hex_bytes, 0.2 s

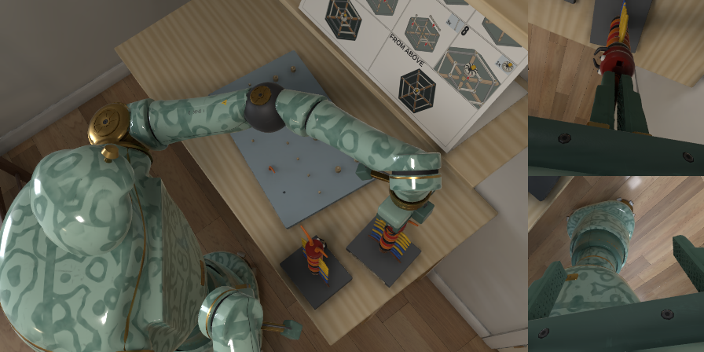R -125 894 71, 0 100 0, 10 0 -99, 110. L 170 904 278, 5 100 -6, 71 1 71, 5. Base. Camera 1187, -10 92 39, 99 11 0

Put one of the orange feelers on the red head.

800800800800800800000808808806800800800D0E800800800
